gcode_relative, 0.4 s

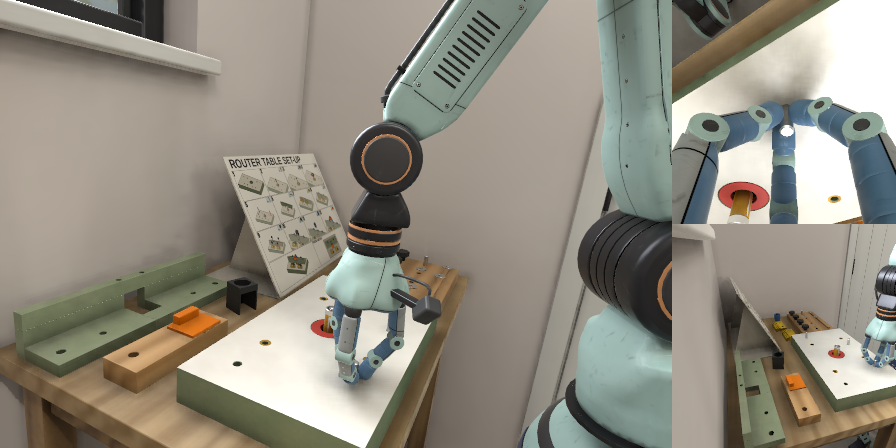R 254 59 37, 0 0 -100, 91 41 0, 6, tips 0 -9 147, 10 6 146, -10 6 147. Base. Camera 167 481 312, 29 -93 -23, -94 -32 10

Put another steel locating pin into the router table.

G91 G1 X-0.5 Y-5.9 Z50.9 A0.0 B0.0 C0.0 S30.9
M100 (thumb) 0.0 -13.6 0.4
M100 (index) 10.3 5.0 0.3
M100 (middle) -9.1 4.9 0.2
